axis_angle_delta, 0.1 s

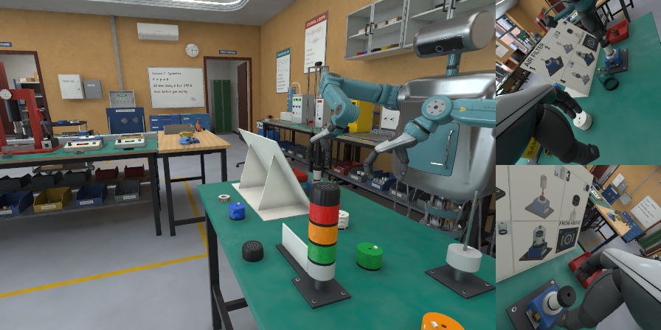R 495 -181 147, 0 0 -100, 32 -95 0, 67, tips 15 6 124, 24 88 126, 7 88 125. L 463 133 164, 0 0 -100, -71 71 0, 60, tips 15 -9 124, 21 -84 125, 4 -84 125. Base. Camera 1084 731 398, -29 -92 -25, -95 31 -2

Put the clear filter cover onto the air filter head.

right position: 0.2 1.5 0.4; rotation: 0.00 0.00 1.00 26.8; gripper: 6.9; thumb: 0.0 -0.1 0.0; index: 0.0 0.1 0.0; middle: 0.0 0.1 0.0
left position: 0.0 0.0 0.0; gripper: 6.0; thumb: 0.0 0.0 0.0; index: 0.0 0.0 0.0; middle: 0.0 0.0 0.0
base: 0.0 0.0 0.0
